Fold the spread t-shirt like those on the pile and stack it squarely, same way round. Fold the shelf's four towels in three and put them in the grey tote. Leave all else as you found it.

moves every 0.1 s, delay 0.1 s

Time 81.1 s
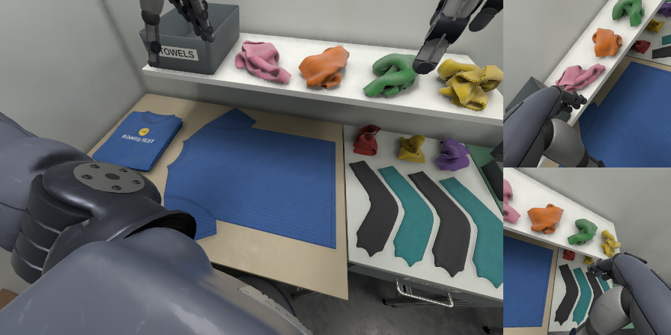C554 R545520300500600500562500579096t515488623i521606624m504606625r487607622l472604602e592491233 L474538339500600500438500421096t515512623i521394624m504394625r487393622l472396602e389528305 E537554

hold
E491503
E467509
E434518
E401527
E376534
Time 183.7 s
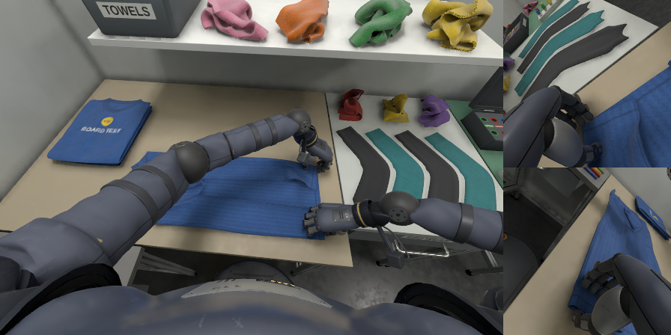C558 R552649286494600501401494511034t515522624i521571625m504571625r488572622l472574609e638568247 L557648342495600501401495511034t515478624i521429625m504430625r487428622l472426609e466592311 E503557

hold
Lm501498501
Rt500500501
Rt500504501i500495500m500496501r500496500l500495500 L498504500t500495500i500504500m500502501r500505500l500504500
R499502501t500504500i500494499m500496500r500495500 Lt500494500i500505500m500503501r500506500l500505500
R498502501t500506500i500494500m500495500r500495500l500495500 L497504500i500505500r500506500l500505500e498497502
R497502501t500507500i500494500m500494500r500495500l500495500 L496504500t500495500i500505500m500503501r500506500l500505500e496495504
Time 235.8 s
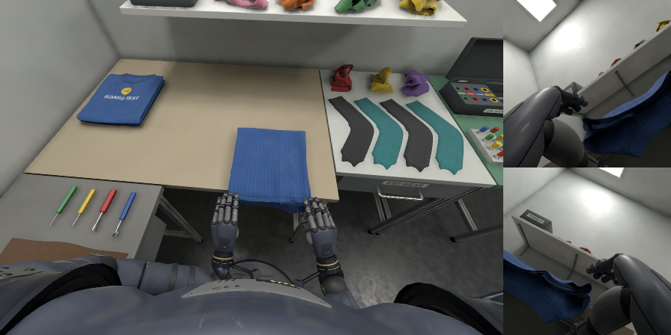C558 R545653304478523595495403523094t515492624i521602626m504601625r487601622l472600605e569622191 L488653310511524597497597476093t515507624i521399625m504399626r488398622l472399604e413626259 E503557

R496500517e506506514 L502500518
R497500515e508506513 L502500516
R498500512e505504510 L501500512
R499500508e501503506 L500500508
Re500501503
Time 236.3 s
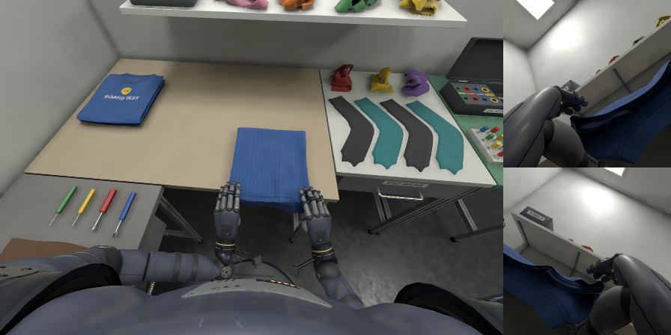C558 R543654312479523595495403523094t515492624i521602626m504601625r487601622l472600605e573625198 L489654318511524596497597476093t515507624i521399625m504399626r488398622l472399604e414626263 E503557

R499500501
hold
L501500500
hold
Rt500501500i500501500m500499500r500498500l500498501 Lt500498501i500502500m500501500r500502500l500501501
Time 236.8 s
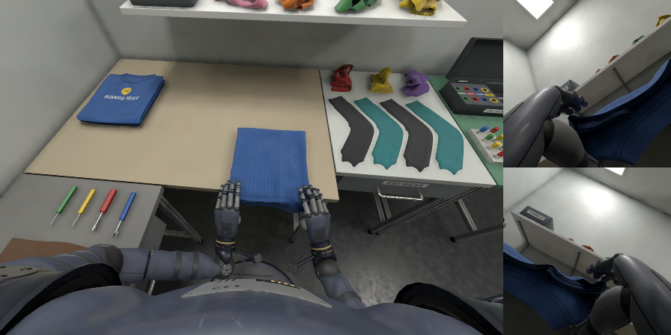C558 R543654314479523595495403523094t515492624i521602626m504601625r487601622l472600605e573625199 L490654319511524596497597476093t515507624i521399625m504399626r488398622l472399604e414625263 E503557

R500500499t500504500i500497500m500496500r500495500l500496502 Lt500494500i500505500m500504500r500505500l500504502
R500499499t500504500i500497500l500496502 L500499500r500505500
Rt500504500i500499500m500495500r500495500l500496502 L500498499t500497500i500504500m500504500r500505500l500502501
R500498499t500504500m500495500r500495500l500496502 Lt500496500i500504500m500505500r500505500l500502501
Rt500504500m500495500r500495500l500496502 L499499499t500495500i500504500r500505500l500502501
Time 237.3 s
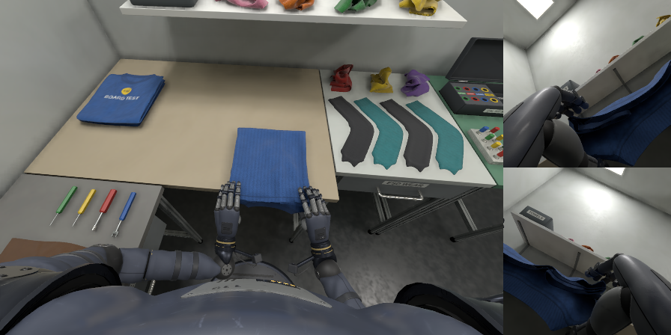C558 R543653313479523595495403523084t515497625i521595627m504596625r487596622l472595607e573625199 L490653319511524596497597476083t515502624i521405626m504404626r488404622l472403606e414625263 E503557

Rt500504500i501508498m500495500r500495500l500496502 Lt500496500i500504500m500505500r500505500l500503501
R500499500t500504500m500495500r500495500l501496501 L500499500t500496500i500504500m500505500r500505500l500504502
R500498500t500504500i500507498m500495500r500495500l501495501 L501498500t500496500i500504500m500505500r500505500
R500498499t500504500m500495500r500495500l500495500 L500498499i500504500m500505500r500505500l500506502
Rt500504500m500495500r500495500l500495500 Lt500496500i500504500m500505500r500505500l501509501
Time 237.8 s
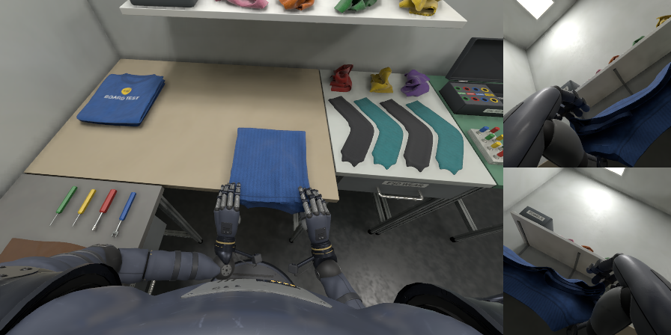C558 R543653313479523595495403523077t515503625i521603625m504589625r487588622l473587609e573625198 L490652319511524596497597476069t515495625i521411626m504411626r488412621l472407608e414625263 E503557

R500499499t500504500m500495500r500495500l500496500 L500499499t500496500i501504500m500505500r500505500
R500498500m500495500r500495500l500495500 Lt500496500i501504500m500505500r500505500l500505500
Rt500503500m500495500r500495500l500495500 L500498500t500496500i500504500m500505500r500505500l500505500
R500499500t500503500m500495500r500495500l500496500 Lt500496500i500505500m500505500r500505500l500506500
R500499499t500503500m500495500r500495500l500495500 L500498499t500496500i500505500m500505500r500505500
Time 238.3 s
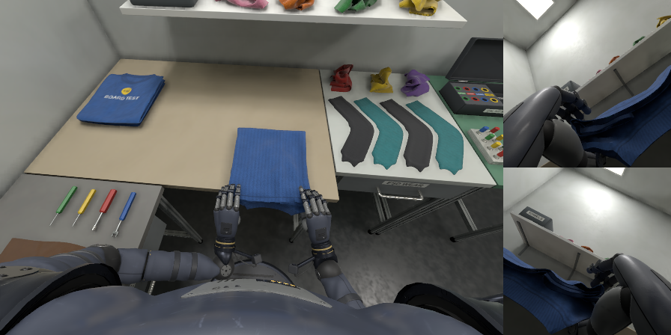C558 R543652313479523595495403523070t515508625i521603625m504582626r488581622l473580609e573625198 L489652319511524596497597476058t515490625i521416626m504418626r488419621l473417609e413625263 E503557

R500498499t500503500m500495500r500495500l500495500 Lt500496500i500505500m500506500r500505500l500505500
Rt500504500m500495500r500495500 L500499499t500496500i500505500m500506500r500505500l500506500
R500499499m500495500r500495500l500495500 L500499500t500496500i500505500m500506500r500505500
R500499499t500504500m500495500r500495500l500495500 L500499500t500495500i500505500m500506500r500505500l500505500
R500498500t500504500m500495500r500495500l500495500 L500499500t500495500i500506500m500506500r500505500l500505500
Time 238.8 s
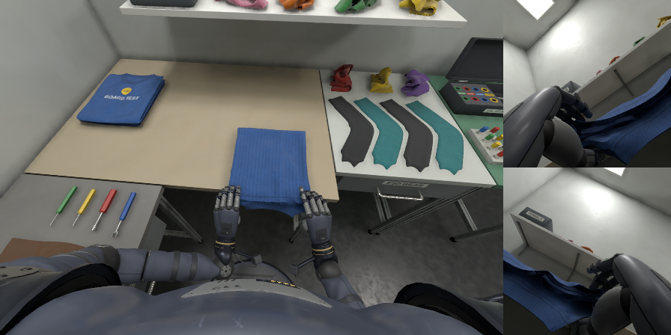C558 R543651313479523595495403523061t515513625i521603625m504574626r488574622l473574609e573624197 L489651319511524596497597476044t515485625i521424626m504427626r488426622l473426609e413625263 E503557

R500498500t500504500m500494500r500495500l500495500 L500498499t500495500i500506500m500506500r500505500l500505500
Rt500504500m500494500r500495500l500495500 Lt500495500i500506500m500506500r500505500l500505500
R500499499t500504500m500494500r500495500l500495500 L500499499t500495500i500506500m500506500r500505500l500505500
R500499499t500504500m500494500r500495500l500495500 Lt500494500i500506500m500506500r500505500l500505500
R500499499t500505500m500494500r500495500l500495500 L500499499t500494500i500506500m500506500r500505500l500505500
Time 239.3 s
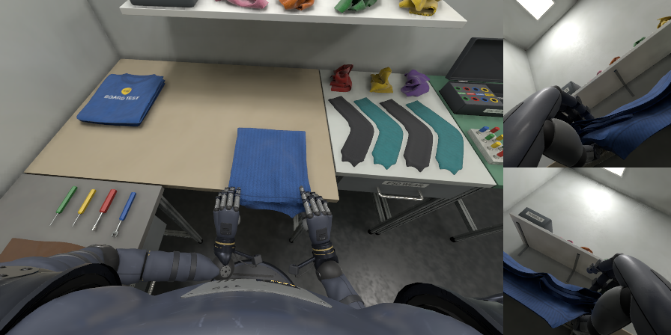C558 R543650312479523595495403523051t515518625i521603625m504565626r488565622l472565609e573624197 L489651318511524596497597476027t515477625i521434626m504437626r488435622l473434609e413625263 E503557

R500499499t500505500m500494500r500495500l500495500 L500498499t500494500i500506500m500506500r500505500l500505500
Rt500505500m500494500r500495500l500495500 Lt499494500i500506500m500506500r500505500l500505500
R500498500t500505500m500494500r500495500l500495500 L500499500t499494500i500506500m500507500r500505500l500505500
R500498500t500505500m500494500r500495500l500495500 L500499500t499493499i500506499m500507499r500505500l500505500
Rt500505500m500494500r500494500l500494500 Lt500493500i500507500m500507499r500506500l500505500
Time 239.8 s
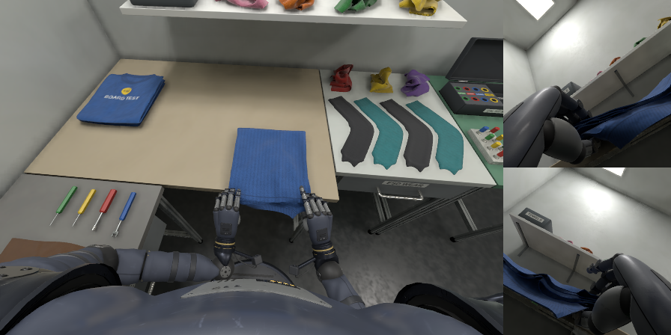C558 R543650312479523595495403523041t515525625i521603625m504557626r487559622l472558609e573624196 L490650318511524596497597476013t515470625i521442626m504443626r488441622l472441609e412625263 E503557

R500499499t500505500m500493500r500494500l500494500 L499499499t500493500i500506500m500507499r500506500l500505500
Rt500505500m500493499r500494500l501494500 Lt500493500i500506500m500507499r500506499l500505500
R500500500t500505500m500494499r500494500 L500500500t500493498i500506498m501504498r500508499l500505500
Rt500506500r500495499 Lt501478492i499513495m501509495
Rt500507499 Lt503464485i498519492m502513493
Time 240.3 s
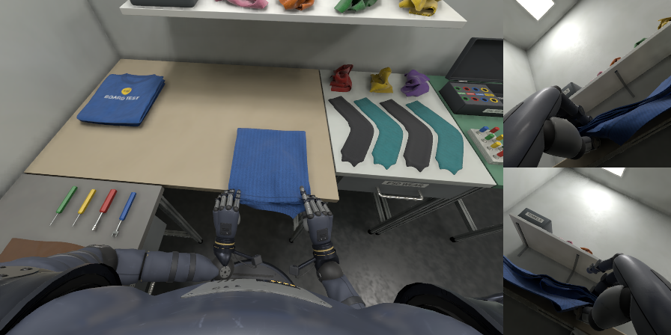C558 R543649312479523595495403523032t515530625i521603625m503551627r487551622l472550610e573624196 L489649318511524597497597476006t515469626i522447626m503448628r487448622l472449609e412625263 E503557

Rt500508499 Lt505457480i497522490m502515493
Rt500508499
Rt500506498m501495497r500509501l498506501
Rt501519493i500492502m501491495r500521500l500522500
Rt503531486i500484503m502487493
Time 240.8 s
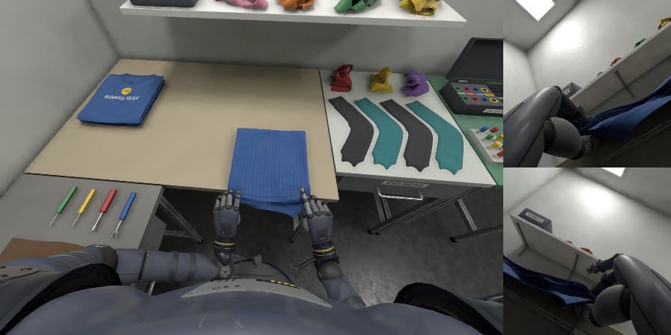C558 R543649312479523595495403523029t515534625i521603625m503552628r487549622l473550610e573624196 L489649318511524597497597477003t515467626i521448626m501449627r487450623l472451609e412625263 E503557

Rt504536482i500481503m502485492
Rt503531484i500488501
Rt500523487i500496500
Rt498516491
Rt497512493
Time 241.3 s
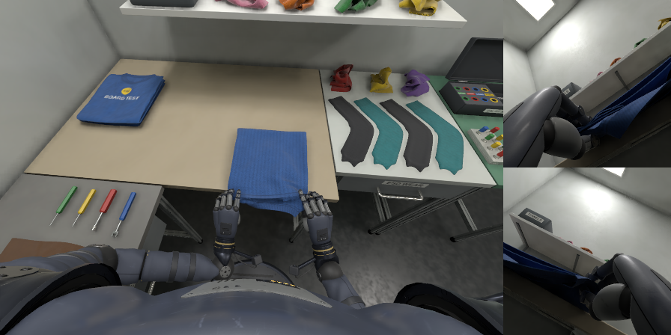C558 R543650312479523595495403523000t522556617i520580629m503553628r487569622l473571609e573624196 L489649318511524597497597477003t515467626i521448626m501449627r487450623l472451609e412625263 E503557

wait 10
Ri501507499
Ri502498500
Ri502485500
Ri502485500
Ri501485499
Ri500485498
Ri499485498
Ri499485498
hold
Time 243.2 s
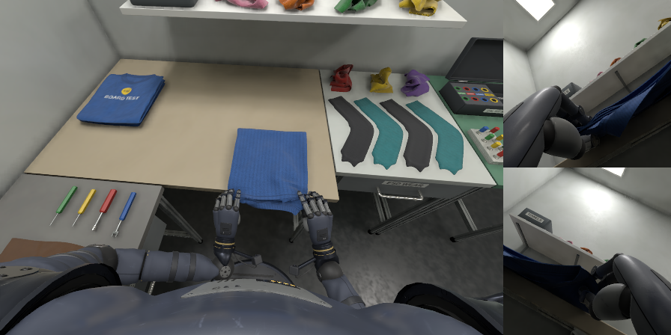C558 R543649312479523595495403523000t522555618i524573629m503552628r487569622l473571609e573624196 L489649318511524597497597477003t515467626i521448626m501449627r487450623l472451609e412625263 E503557

Ri499485497
Ri499485498
hold
Ri498485497
Ri498485498
Rt497513492
Ri499485497
Ri499485498
hold
Ri498485497
Ri498485498
hold
Ri499485497
Ri499485498
hold
